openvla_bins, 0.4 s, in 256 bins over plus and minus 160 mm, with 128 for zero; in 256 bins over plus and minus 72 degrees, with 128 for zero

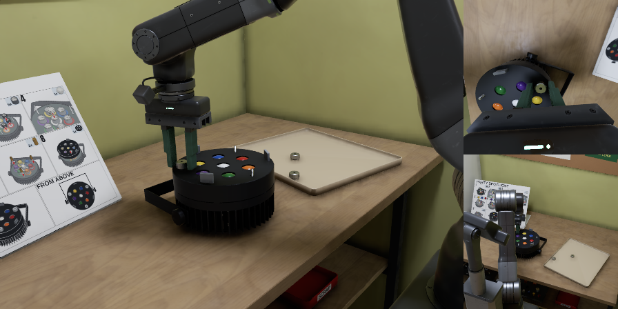R -93 12 837, 4 94 34, -91 -11 40, 31. Base. Camera 414, -4 -94 -34

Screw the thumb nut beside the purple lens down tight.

128 128 128 125 49 99 73 128 128 128
